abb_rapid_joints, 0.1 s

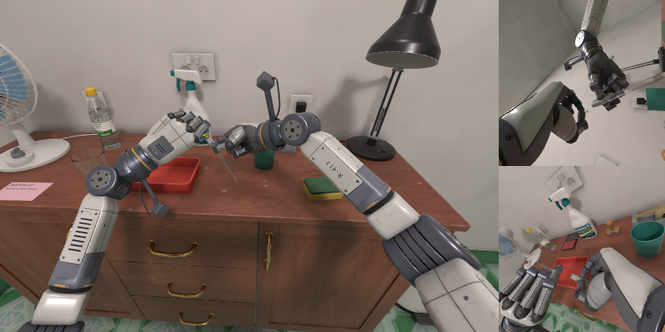R joints 75 13 -53 70 -103 53 -108, 571 123 150, -16 90 -40, 97 7 -23, 0, tips 17 35 106, 19 52 108, 6 45 65, -10 42 57, -22 41 52. L joints 34 27 -4 95 114 -39 -122, 585 141 203, 95 -31 4, 28 76 -59, 0, tips 17 -40 106, 19 -51 108, 7 -44 64, -10 -42 58, -22 -41 52. Torso joints 395. Camera 128 5 405, 82 5 -57, 6 -100 0
T_ROB_R: MoveAbsJ [75.0,12.7,-53.0,70.2,-103.2,53.3,-108.3], vmax, fine, tool0;
T_ROB_R: g_MoveTo 0.0;
T_ROB_R: Set_thumb [17.3,34.9,106.0];
T_ROB_R: Set_index [19.1,51.9,107.9];
T_ROB_R: Set_middle [6.2,44.9,64.8];
T_ROB_R: Set_ring [-10.4,42.3,57.3];
T_ROB_R: Set_little [-21.8,41.1,51.9];
T_ROB_L: MoveAbsJ [34.0,27.1,-4.2,94.5,113.8,-39.1,-121.6], vmax, fine, tool0;
T_ROB_L: g_MoveTo 0.0;
T_ROB_L: Set_thumb [17.1,-40.1,106.0];
T_ROB_L: Set_index [19.2,-50.7,107.5];
T_ROB_L: Set_middle [6.5,-44.4,64.0];
T_ROB_L: Set_ring [-10.5,-42.3,57.5];
T_ROB_L: Set_little [-21.8,-41.2,52.2];
Set_torso [395.2];

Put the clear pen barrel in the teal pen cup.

T_ROB_R: Set_thumb [16.7,36.0,105.8];
T_ROB_R: Set_index [19.6,47.2,105.1];
T_ROB_R: Set_middle [6.1,45.0,64.9];
T_ROB_R: Set_ring [-10.6,42.5,57.0];
T_ROB_R: Set_little [-21.4,40.6,52.2];
T_ROB_L: MoveAbsJ [32.8,26.1,-3.5,95.4,113.8,-38.4,-122.6], vmax, fine, tool0;
T_ROB_L: g_MoveTo 0.1;
T_ROB_L: Set_thumb [18.2,-43.2,104.6];
T_ROB_L: Set_index [19.6,-46.8,104.7];
T_ROB_L: Set_middle [6.5,-44.5,64.5];
T_ROB_L: Set_ring [-10.2,-42.1,57.4];
T_ROB_L: Set_little [-21.2,-40.8,52.4];
